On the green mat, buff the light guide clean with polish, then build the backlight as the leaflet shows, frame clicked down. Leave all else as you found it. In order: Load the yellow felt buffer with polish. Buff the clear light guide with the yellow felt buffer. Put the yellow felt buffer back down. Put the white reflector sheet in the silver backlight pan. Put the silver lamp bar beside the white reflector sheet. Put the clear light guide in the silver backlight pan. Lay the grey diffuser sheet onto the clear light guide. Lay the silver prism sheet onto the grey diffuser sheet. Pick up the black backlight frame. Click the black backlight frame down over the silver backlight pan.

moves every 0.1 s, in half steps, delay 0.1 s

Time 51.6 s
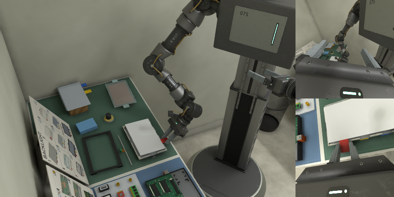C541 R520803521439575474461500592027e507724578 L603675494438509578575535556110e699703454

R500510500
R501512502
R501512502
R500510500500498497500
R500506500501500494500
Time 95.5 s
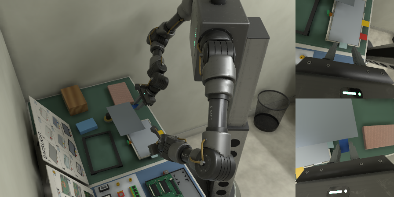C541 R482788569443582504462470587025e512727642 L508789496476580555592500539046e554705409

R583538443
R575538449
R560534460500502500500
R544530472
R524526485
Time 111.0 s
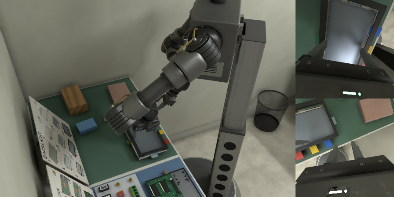C541 R511782566449584517480470593040e533734635 L495797528488598517592504540104e475704462

L502510499
L500508500
L498506501
L497504502
L494502502
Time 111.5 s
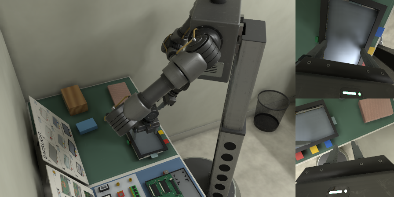C541 R511782566449584517480470593040e533734635 L494800528488598517591504540104e476705461

L494504502499500496500
L497506502500500493500
L500506503500500493500
L500506503499500496500
L498504501500500497500
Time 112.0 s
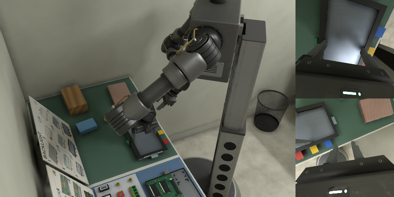C541 R511782566449584517480470593040e533734635 L494801528492598516592500540104e476705462

hold
hold
L500504503
L500508503
L500512503
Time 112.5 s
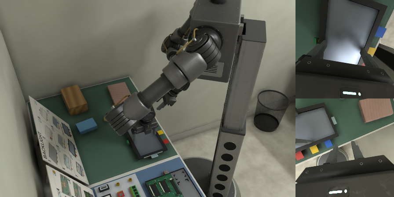C541 R511782566449584517480470593040e533734635 L494802528493598516592500540104e476705462

L500516503
L500520503
L498522501
hold
hold
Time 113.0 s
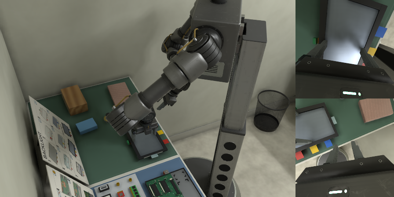C541 R511782566449584517480470593040e533734635 L494802528493598517592500540104e476705462

L498512501
L498504501
L498500501
L500496503
hold
L500494503
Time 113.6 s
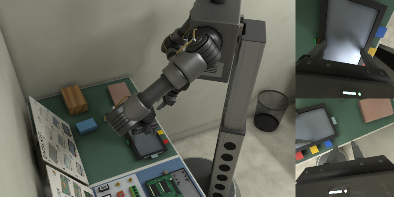C541 R511782566449584517480470593040e533734635 L494803528493598517592500540104e476706462

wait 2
L500496503500500500490
L500498503
hold
L498496501
L500488500
L502476499
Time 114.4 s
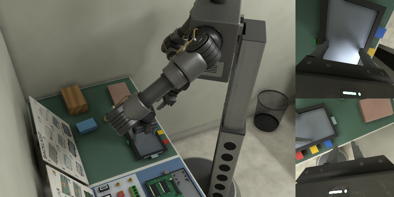C541 R511782567449584517480470593040e533734635 L494802528493598517592500540094e476705462

L502452499
L500426500
L498408501e460444517
L498404501e456436525
L500424500
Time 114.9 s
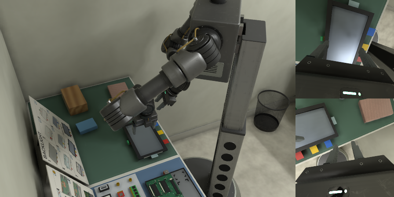C541 R511782566449584517480470593040e533734635 L494787528493598517592500540094e471697463

L502452499
L502478499
L500492500
hold
hold
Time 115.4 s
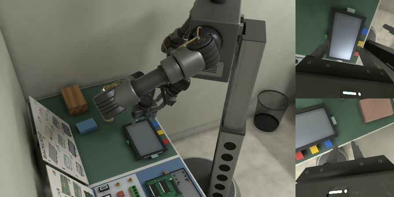C541 R511782566449584517480470593040e533734635 L494776528493598517592500540094e466689466

hold
hold
hold
hold
hold
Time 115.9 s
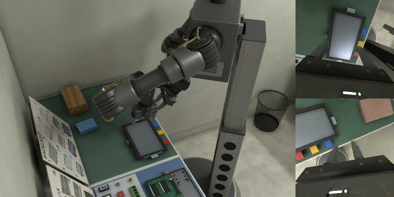C541 R511782566449584517480470593040e533734635 L494776528493598517592500540094e465689467

hold
hold
hold
hold
hold
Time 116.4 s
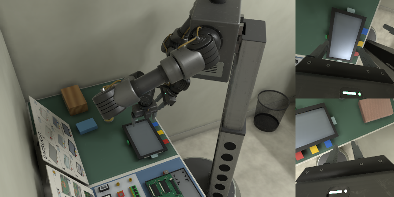C541 R511782566449584517480470593040e533734635 L494776528493598517592500540094e465689467

done
